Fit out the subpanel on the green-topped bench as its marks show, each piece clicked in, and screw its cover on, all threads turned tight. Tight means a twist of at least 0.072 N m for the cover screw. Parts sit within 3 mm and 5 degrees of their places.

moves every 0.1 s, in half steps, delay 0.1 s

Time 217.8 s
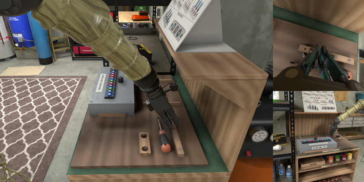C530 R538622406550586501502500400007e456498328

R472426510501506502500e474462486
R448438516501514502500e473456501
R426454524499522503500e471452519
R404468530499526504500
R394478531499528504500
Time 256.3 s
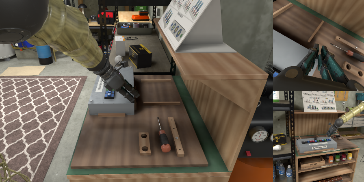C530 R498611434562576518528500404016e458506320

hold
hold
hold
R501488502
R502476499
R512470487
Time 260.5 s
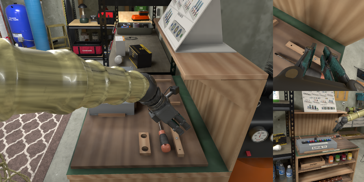C530 R542615390562576518528500404024e452518288

R501506502
R503512501
R502512499
R498510501
hold
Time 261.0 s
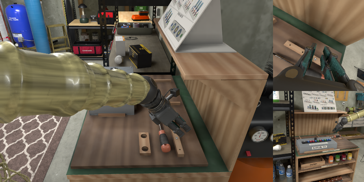C530 R543618390562576518528500404024e452519288

R499502503
hold
hold
hold
R498504501
R499514503
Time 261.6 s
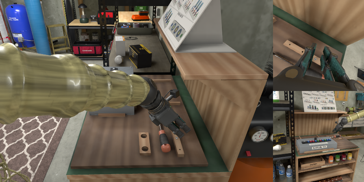C530 R543618390562576518528500404024e452519288

R499522503
R499524503e506518500
R498518501e506516498
R498512501
hold
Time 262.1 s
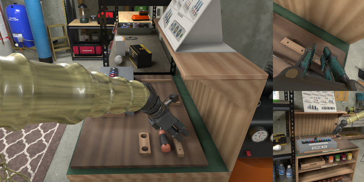C530 R543623391562576518528500404024e454522289

hold
R500506500500500500490
R500506500500500500490
R500506500500500500481
hold
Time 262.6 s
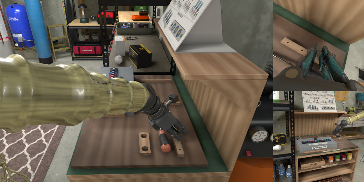C530 R543623390562576518528500404014e454522289

hold
hold
hold
hold
R500492500
R500476500
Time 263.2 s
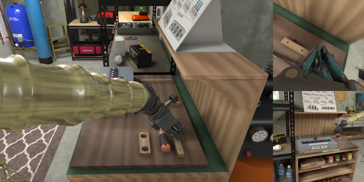C530 R543623391562576519528500404007e454522289

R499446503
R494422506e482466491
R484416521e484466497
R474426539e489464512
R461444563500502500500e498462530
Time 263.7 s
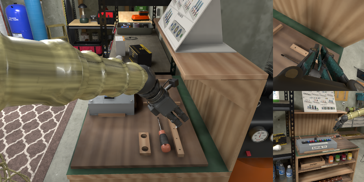C530 R541607393562576519528501404007e450516287

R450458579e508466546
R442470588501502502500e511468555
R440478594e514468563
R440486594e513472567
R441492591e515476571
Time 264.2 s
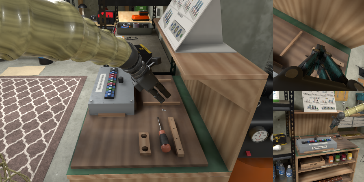C530 R527598415562576518527501404000e452506300

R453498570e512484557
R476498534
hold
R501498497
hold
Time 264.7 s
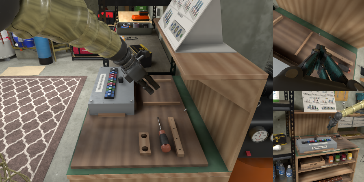C530 R519597426562577518527501404000e454502311

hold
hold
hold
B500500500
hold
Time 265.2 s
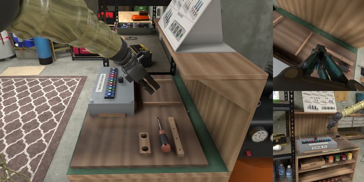C530 R519597427562577518527502404000e454502311

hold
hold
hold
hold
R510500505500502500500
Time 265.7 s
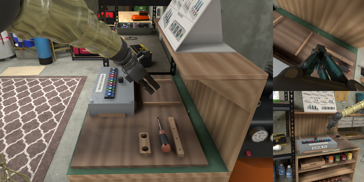C530 R519597427562577519527502404000e454502311

R526502512498504501500
R550510521496510501500e515504548
R571516528494514500526e523512570
R587518535490516501500e526516591
R594514539488518502500e526518603
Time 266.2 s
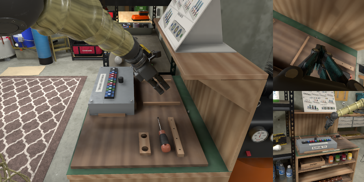C530 R532600431562578511519499402008e457503321

R590508538488516496500e522520598
R583506536492514490500e517522583
R574520529501512485500e515530567
R570542524507508485500e519544553
R564566520510506492500e522560539
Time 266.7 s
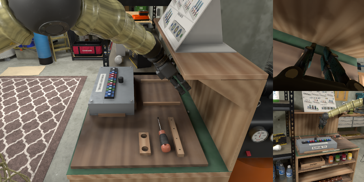C530 R555604440567574498505493400026e463510345

R557578516511504502500e525568529
R539574507508502506500e519558519
R520560503505500502500e512542511
R505540502e508528506
R498522501
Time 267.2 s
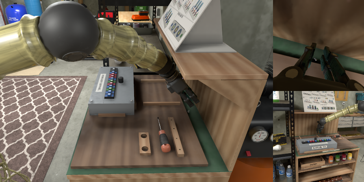C530 R566622443565576501502500400026e468525352

R498508501
R498504501
hold
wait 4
R499500498
hold
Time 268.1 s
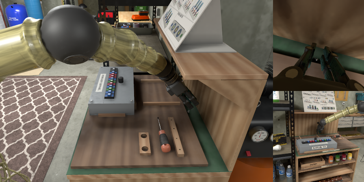C530 R566624443566575502503500400026e469527353

hold
hold
R501502502
R502508499
R502520499
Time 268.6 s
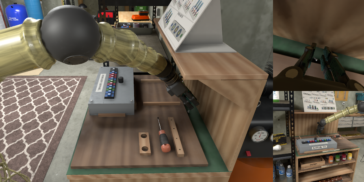C530 R566625443566575502503500400026e469527353

R502526499
R500526500
R500518500
R500510500
R498506501
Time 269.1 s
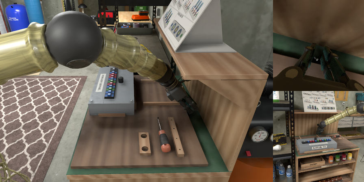C530 R566631443566575502503500400026e469530354

hold
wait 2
R500504500501500502484
Re503510497
hold
R501506502
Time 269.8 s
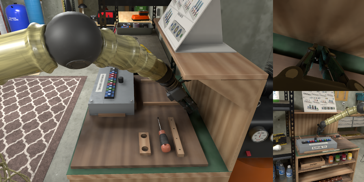C530 R566631442566575502503501400010e470530354

hold
hold
R501504502500500500495
R501504502500500500495
hold
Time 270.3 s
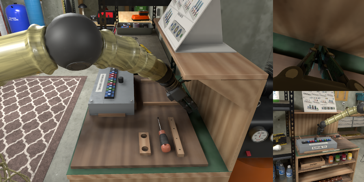C530 R566631442565576502503500400009e470531354

hold
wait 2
R501488502
R498472501
R489456498
R475452490500496500500e493466469
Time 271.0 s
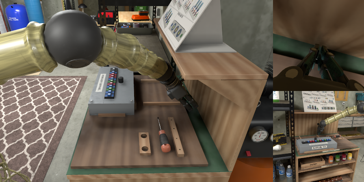C530 R566628442565576502503500400008e469529353

R450460478498492501500e491462444
R425474463498490501500e487458426
R408484456501486502500e482456419
R401488455501484502500e481462416
R399494455499486503500e479470418
